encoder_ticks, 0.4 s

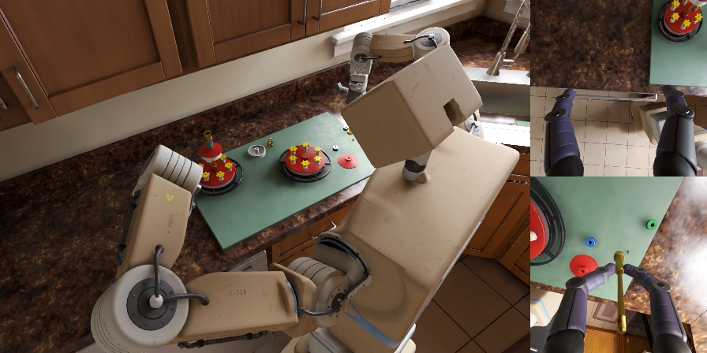R joints 122 48 -133 79 -75 23 -155, 419 -467 120, 0 0 -100, 3 -100 0, 7, tips 0 -11 146, 0 13 146. L joints 156 56 -125 120 -73 18 -129, 407 349 295, 47 -8 -88, -17 -98 0, 126, tips 0 75 146, 0 -74 147. Torso joints 565. Base. Camera -127 521 917, 52 -49 -70, -72 -70 -4
3436,2596,529,2950,1193,2315,282,7,0,-11,146,0,13,146,3823,2688,621,3414,1215,2252,586,126,0,75,146,0,-74,147,565,0,0,2048

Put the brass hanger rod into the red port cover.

3426,2467,605,3004,1188,2338,322,0,0,1,141,0,-6,138,3823,2689,621,3414,1215,2252,585,126,0,75,146,0,-74,147,565,0,0,2048
